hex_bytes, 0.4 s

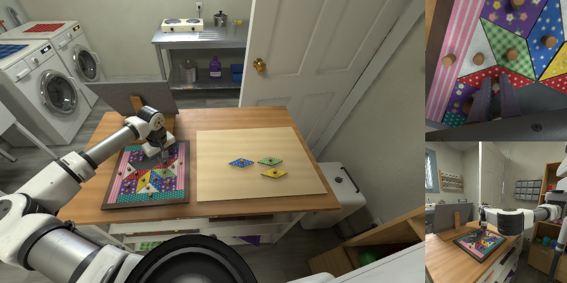R -194 580 424, -1 100 0, -74 -1 -68, 11. Base. Camera 1433, 0 74 68, 100 0 0

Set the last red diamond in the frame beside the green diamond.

8007FE81280A8077FBFEF800800800
